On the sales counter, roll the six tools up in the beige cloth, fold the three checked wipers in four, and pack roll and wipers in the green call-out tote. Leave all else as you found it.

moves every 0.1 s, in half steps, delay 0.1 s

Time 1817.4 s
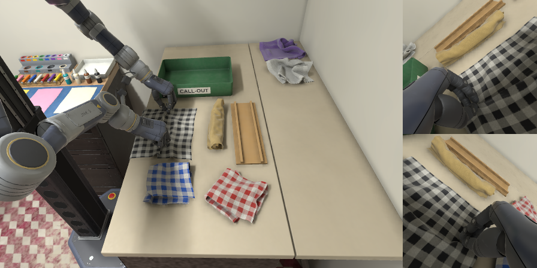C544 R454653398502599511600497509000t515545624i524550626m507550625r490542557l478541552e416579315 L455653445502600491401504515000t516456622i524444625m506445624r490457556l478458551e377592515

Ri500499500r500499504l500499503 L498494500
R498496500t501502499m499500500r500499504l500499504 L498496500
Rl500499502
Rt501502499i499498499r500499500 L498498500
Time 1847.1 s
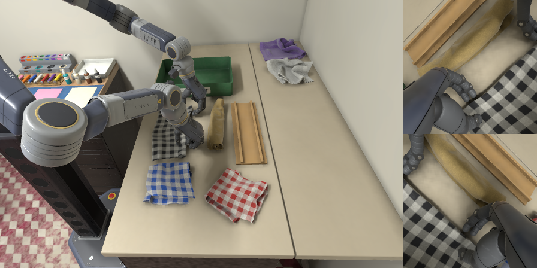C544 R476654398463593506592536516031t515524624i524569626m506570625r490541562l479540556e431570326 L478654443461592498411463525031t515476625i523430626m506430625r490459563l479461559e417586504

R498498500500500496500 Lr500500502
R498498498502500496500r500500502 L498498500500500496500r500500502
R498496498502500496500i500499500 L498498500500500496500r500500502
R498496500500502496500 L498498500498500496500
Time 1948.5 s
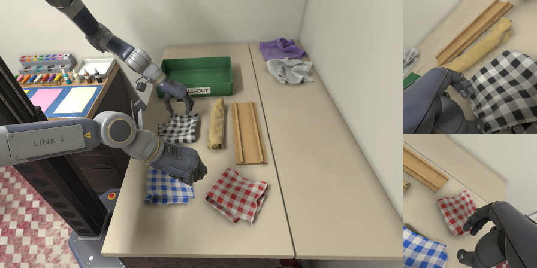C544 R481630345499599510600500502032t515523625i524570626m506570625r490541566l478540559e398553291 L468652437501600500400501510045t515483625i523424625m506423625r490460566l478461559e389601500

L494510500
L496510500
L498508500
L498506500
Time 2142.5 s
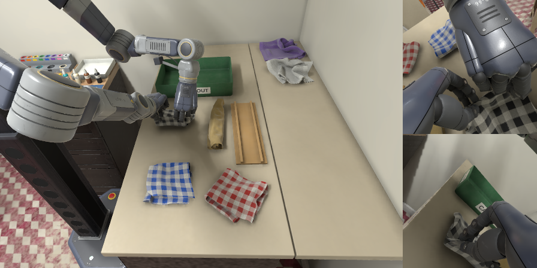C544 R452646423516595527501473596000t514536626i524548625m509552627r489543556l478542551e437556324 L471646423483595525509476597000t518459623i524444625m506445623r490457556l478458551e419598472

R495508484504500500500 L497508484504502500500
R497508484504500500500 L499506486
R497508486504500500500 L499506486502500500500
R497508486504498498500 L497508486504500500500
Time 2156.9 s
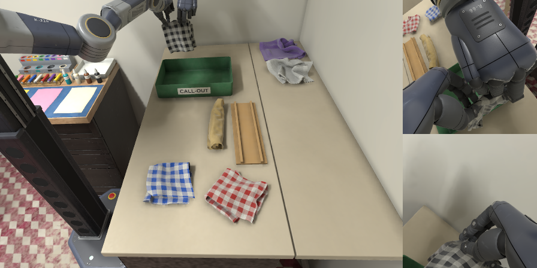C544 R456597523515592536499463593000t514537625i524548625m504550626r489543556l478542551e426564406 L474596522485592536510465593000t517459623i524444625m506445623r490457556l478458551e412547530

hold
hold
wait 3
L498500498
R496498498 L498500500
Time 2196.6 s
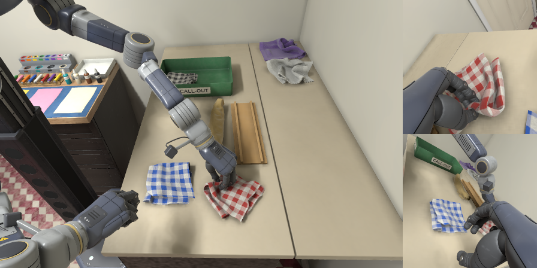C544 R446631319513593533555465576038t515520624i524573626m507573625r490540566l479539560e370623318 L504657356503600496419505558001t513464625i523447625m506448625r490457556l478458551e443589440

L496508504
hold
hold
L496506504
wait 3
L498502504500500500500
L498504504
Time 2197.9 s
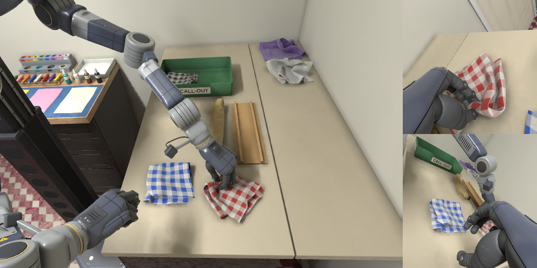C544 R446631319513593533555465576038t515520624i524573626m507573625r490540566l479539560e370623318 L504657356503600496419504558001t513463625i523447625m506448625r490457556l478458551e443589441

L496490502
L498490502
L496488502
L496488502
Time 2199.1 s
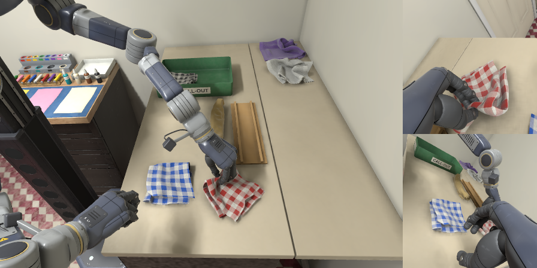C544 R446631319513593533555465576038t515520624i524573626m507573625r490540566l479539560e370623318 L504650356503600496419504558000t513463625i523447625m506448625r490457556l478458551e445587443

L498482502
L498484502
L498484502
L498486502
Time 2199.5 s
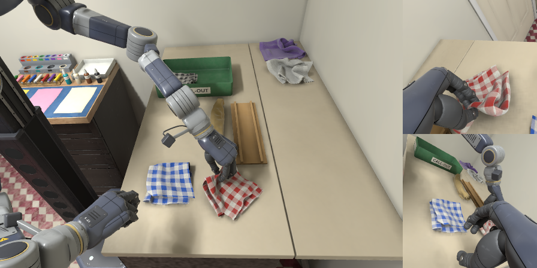C544 R446631319513593533555465576038t515520624i524573626m507573625r490540566l479539560e370623318 L504647356503600496419504558000t513463625i523447625m506448625r490457556l478458551e446585444

L498490504
L498494504
hold
hold
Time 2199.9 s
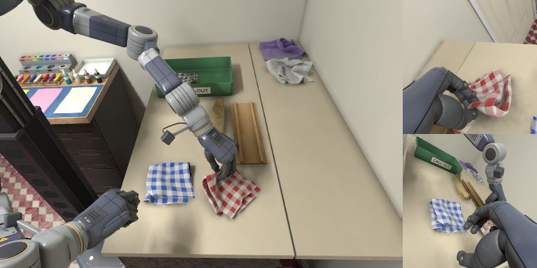C544 R446631319513593533555465576038t515520624i524573626m507573625r490540566l479539560e370623318 L504645356503600496419504558000t513463625i523447625m506448625r490457556l478458551e446585444

L496498502
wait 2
L498496504
hold
L498492502
L498488500
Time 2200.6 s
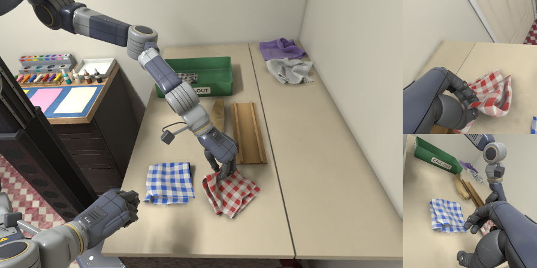C544 R446631319513593533555465576038t515520624i524573626m507573625r490540566l479539560e370623318 L504644356503600496419504558000t513463625i523447625m506448625r490457556l478458551e446584444

L500486500
L500486500
L500486502
L500486502
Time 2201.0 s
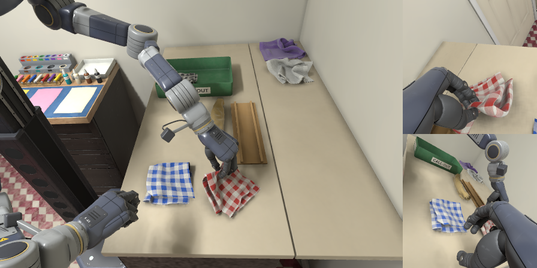C544 R446631319513593533555465576038t515520624i524573626m507573625r490540566l479539560e370623318 L504642356503600496419504558000t513463625i523447625m506448625r490457556l478458551e446584444

L500484502
L500484500
L500486500
L500486500
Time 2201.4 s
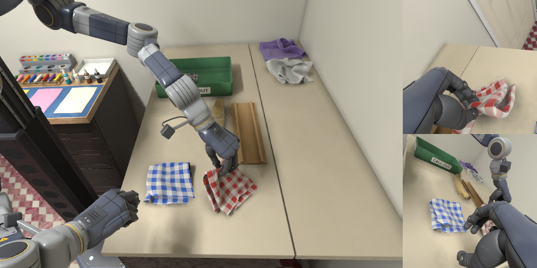C544 R446631319513593533555465576038t515520624i524573626m507573625r490540566l479539560e370623318 L505639355503600496419504558000t513463625i523447625m506448625r490457556l478458551e447582444

L500486502
L500488502e502488496
L498492502
L498494502
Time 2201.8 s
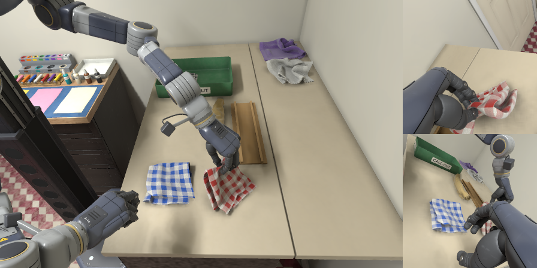C544 R446631319513593533555465576038t515520624i524573626m507573625r490540566l479539560e370623318 L505636355503600496419504558000t513463625i523447625m506448625r490457556l478458551e447581443

hold
hold
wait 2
L498496504
L498494504
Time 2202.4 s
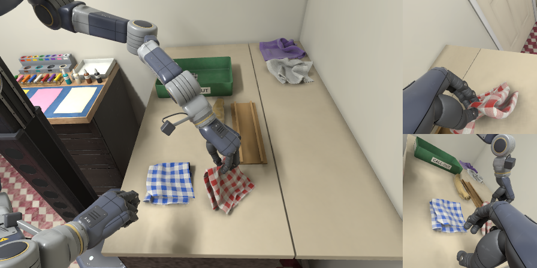C544 R446631319513593533555465576038t515520624i524573626m507573625r490540566l479539560e370623318 L506636355503600496419504558000t513463625i523447625m506448625r490457556l478458551e447580443

L498490504
L496486504498498500500
L496482504
L498482506
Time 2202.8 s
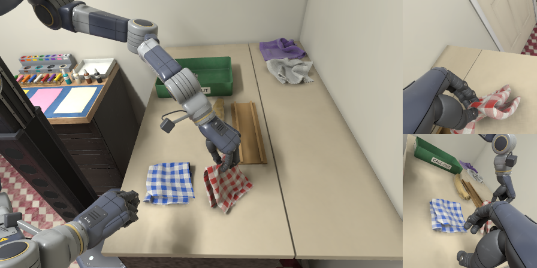C544 R446631319513593533555465576038t515520624i524573626m507573625r490540566l479539560e370623318 L505634355503600495418505558000t513463625i523447625m506448625r490457556l478458551e447579444

L498480506
L498480504500498500500
L496480504
L496482504
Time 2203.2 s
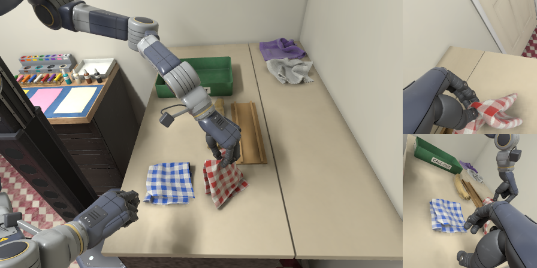C544 R446631319513593533555465576038t515520624i524573626m507573625r490540566l479539560e370623318 L505629356503600496418505557000t513463625i523447625m506448625r490457556l478458551e448578445

L498482504
L498480504
L498480506500498500500
L498482506
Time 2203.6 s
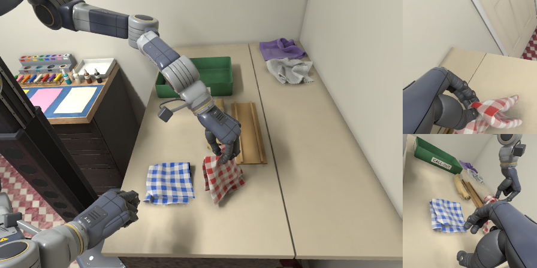C544 R446631319513593533555465576038t515520624i524573626m507573625r490540566l479539560e370623318 L505626356503600496417505556000t513463625i523447625m506448625r490457556l478458551e449576446

L496482506
L496482506500498500500
L498482510
L495482516500498500500
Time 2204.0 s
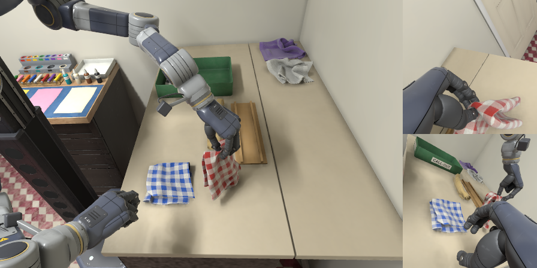C544 R446631319513593533555465576038t515520624i524573626m507573625r490540566l479539560e370623318 L505622357503600496417504555000t513463625i523447625m506448625r490457556l478458551e449575446

L495482522
L497482530500496500500e507490524
L495484534500496500500e507492530
L495486538500496500500e507494532
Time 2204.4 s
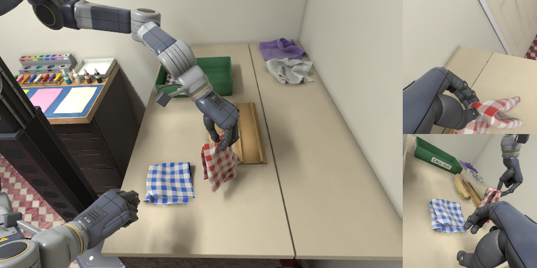C544 R446631319513593533555465576038t515520624i524573626m507573625r490540566l479539560e370623318 L505619362503600496416505553000t513463625i523447625m506448625r490457556l478458551e451574451

L494486540500496500500
L495484538500496500500
L495484538500496500500
L495484538500494500500
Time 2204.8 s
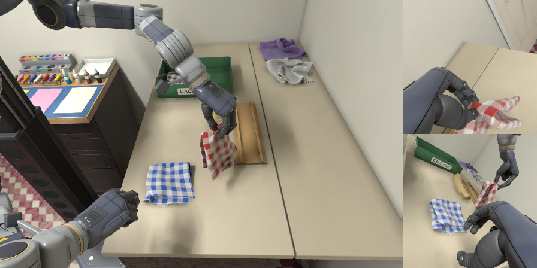C544 R446631319513593533555465576038t515520624i524573626m507573625r490540566l479539560e370623318 L504615371503600496414505550000t513463625i523447625m506448625r490457556l478458551e452573461

L494484540
L494484540500496500500
L494486540500496500500
L495486538500496500500e499494532
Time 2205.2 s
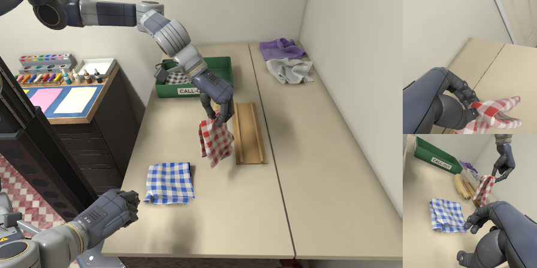C544 R446631319513593533555465576038t515520624i524573626m507573625r490540566l479539560e370623318 L503613378504600496412505547000t513463625i523447625m506448625r490457556l478458551e452573467

L495484538500494502500e499490530
L497484538
L496486540500496500500
L494488542500494500500
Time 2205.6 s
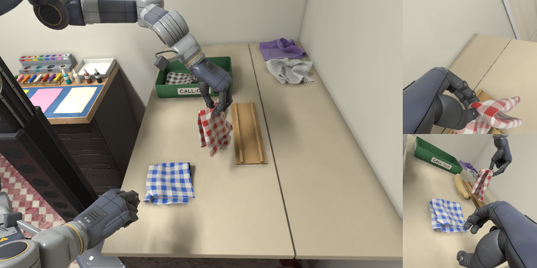C544 R446631319513593533555465576038t515520624i524573626m507573625r490540566l479539560e370623318 L503610386503600496411505545000t513463625i523447625m506448625r490457556l478458551e452571474

L492490544500494500500
L492492546500496500500
L494492548500496500500e493496536
L494494548500494500500e491496538
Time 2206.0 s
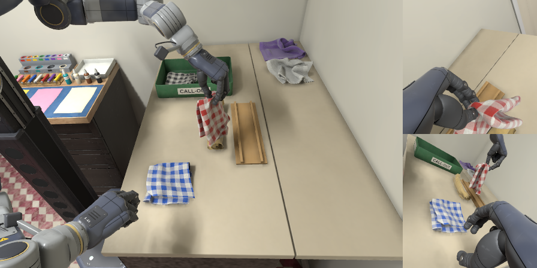C544 R446631319513593533555465576038t515520624i524573626m507573625r490540566l479539560e370623318 L502608396504600496409505541000t513463625i523447625m506448625r490457556l478458551e450572482

L494494550500494500500e489500538
L492494550500496500500e486502540
L492494550500496500500
L492494548500494500500
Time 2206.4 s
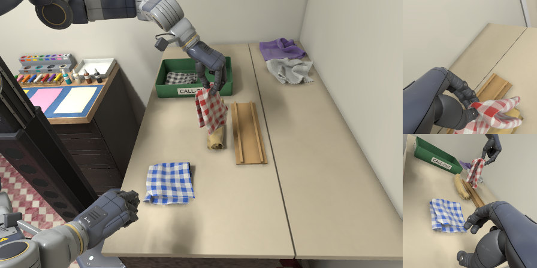C544 R446631319513593534555465576038t515520624i524573626m507573625r490540566l479539560e370623318 L501607407504600496407506537000t513463625i523447625m506448625r490457556l478458551e447572491

L494494548500494500500
L494494548500494500500
L494494550500494502500
L492494550500496502500e483498531
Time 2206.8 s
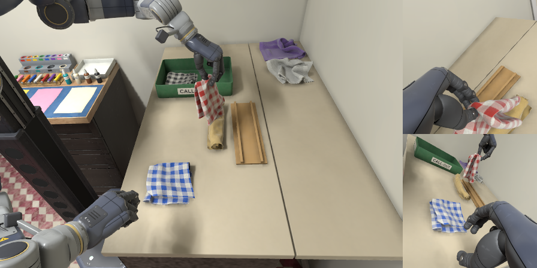C544 R446631319513593533555465576038t515520624i524573626m507573625r490540566l479539560e370623318 L500606417504600496406506533000t513463624i523447625m506448625r490457556l478458551e444573499

L492494550500496500500e481494533
L494494548502494500500
L494494548502494500500
R498500502 L494494548500494500500
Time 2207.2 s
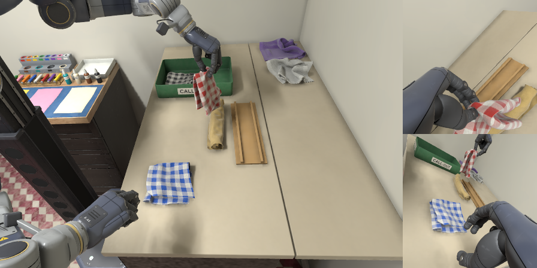C544 R446631319513593533555465576038t515520624i524573626m507573625r490540566l479539560e370623318 L499604429504600497404505528000t513463624i523448625m506448625r490457556l478458551e438573508

L492494542
L495496536500496500500
L495498526
L495498516500498500500
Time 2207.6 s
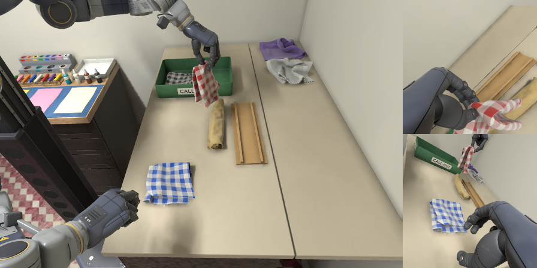C544 R446631320513593533555465576038t515520624i524573626m507573625r490540566l479539560e370623318 L498604437504600497403505526000t513463624i523448625m506448625r490457556l478458551e434574513

L498498508
hold
hold
hold
hold
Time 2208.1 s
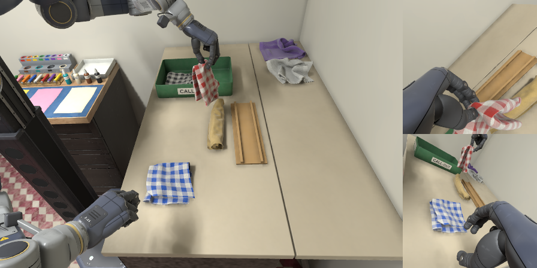C544 R446631319513593533555465576038t515520624i524573626m507573625r490540566l479539560e370623318 L498604438504600497403505525000t513463624i523448625m506448625r490457556l478458551e433574514

hold
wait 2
L498500500
L496500502
L496498508e496492508
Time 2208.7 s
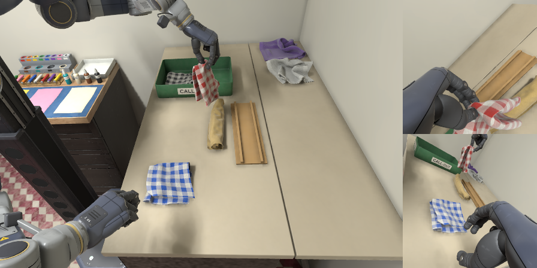C544 R446631319513593533555465576038t515520624i524573626m507573625r490540566l479539560e370623318 L498604438504600497403505525000t513463624i523448625m506448625r490457556l478458551e433574514

L493498518500498500500e492494512
L489498528500496500500
L487496536500494500500
L486496544500494500500
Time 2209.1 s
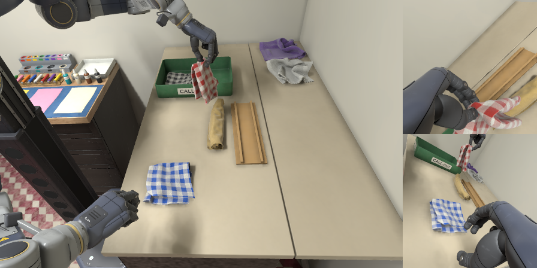C544 R446631319513593533555465576038t515520624i524573626m507573625r490540566l479539560e370623318 L496603443504600497403505522000t513463624i523448625m506448625r490457556l478458551e430574517

L486498547500494500500
L484498547500494500500
L484496547500494500500e469500525
L486496547500494500500e467498527
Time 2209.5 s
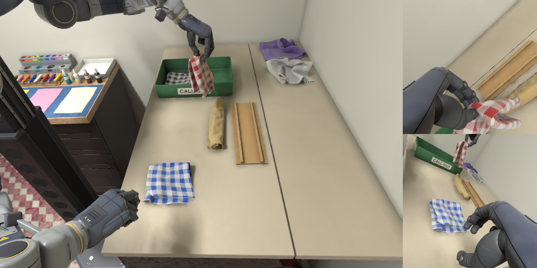C544 R446631320513593533555465576038t515520624i524573626m507573625r490540566l479539560e370623318 L493603452505600497402505518000t513463624i523448625m506448625r490457556l478458551e425575522

L486498545500494500500e467500525
L484498545500494500500
L484496547500494500500
L484496547500494500500
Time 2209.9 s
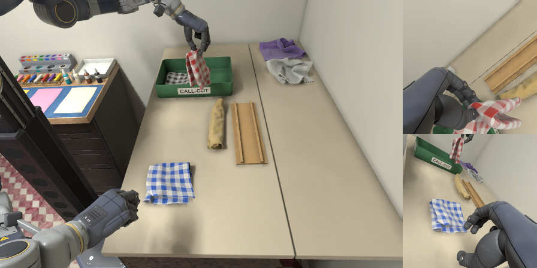C544 R446631320513593533555465576038t515520624i524573626m507573625r490540566l479539560e370623318 L491603462505600497401505514000t513463624i523448625m506448625r490457556l478458551e417575527

L484498547500494500500
L484498545500494500500
L484498543500494500500
L486500540502496500500e471496513
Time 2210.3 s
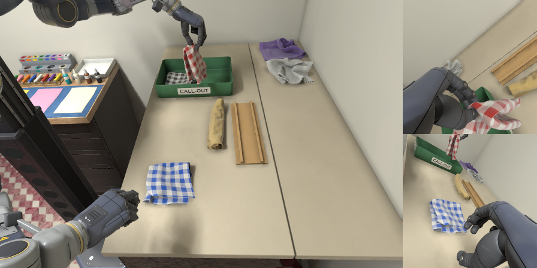C544 R446631320513593533555465576038t515520624i524573626m507573625r490540566l479539560e370623318 L487602474505600497401505509000t513463624i523448625m506448625r490457556l478458551e407578532

L487500538502496500500
L485502535500496500500
L483504533500496500500
L483502531500496500500
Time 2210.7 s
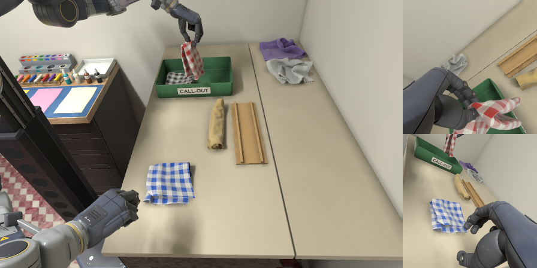C544 R446631320513593533555465576038t515520624i524573626m507573625r490540566l479539560e370623318 L485603481505600498400505506000t513463624i523448625m506448625r490457556l478458551e401578534

L485502531
L485504533500498500500
L485504533500496500500
L485502531500496500500
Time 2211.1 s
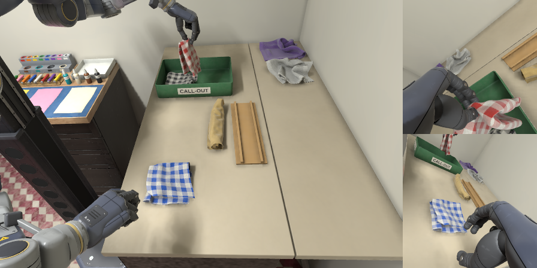C544 R446631320513593533555465576038t515520624i524573626m507573625r490540566l479539560e370623318 L482604488505600498400505504000t513463624i523448625m506448625r490457556l478458551e394580535

L485502531500496500500e472500505
L485502531
L485502531500496500500
L485504533
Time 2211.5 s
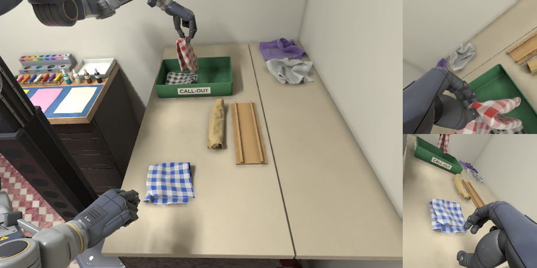C544 R446631320513593533555465576038t515520624i524573626m507573625r490540566l479539560e370623318 L478605496505600498400505500000t512463624i523448625m506448625r490457556l478458551e386582536

L485504531500498500500
L485504529500496500500
L485506527
L485508521500498500500
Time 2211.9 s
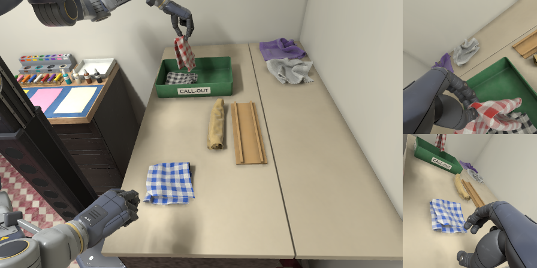C544 R446631320513593533555465576038t515520624i524573626m507573625r490540566l479539560e370623318 L476606502505600498400505498000t512463624i523448625m506448625r490457556l478458551e381583536

L487512518
L490516512502498500500e484504499
L490518508
L490516506
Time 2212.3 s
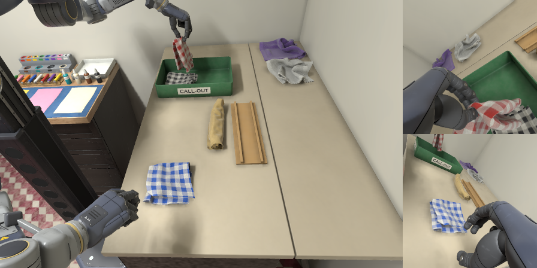C544 R446631320513593533555465576038t515520624i524573626m507573625r490540566l479539560e370623318 L473609506505600499400505497000t512463624i523448625m506448625r490457556l478458551e377585536

L490518508
L490518506500498500500
L490518506
L492518506
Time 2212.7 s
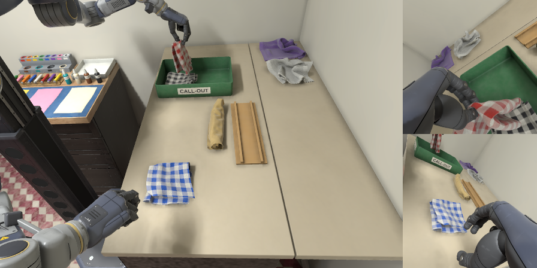C544 R446631320513593533555465576038t515520624i524573626m507573625r490540566l479539560e370623318 L472613507505600498400505496000t512463624i523448625m506448625r490457556l478458551e374588535

L492518506
L494516504
L496516502
L498516502
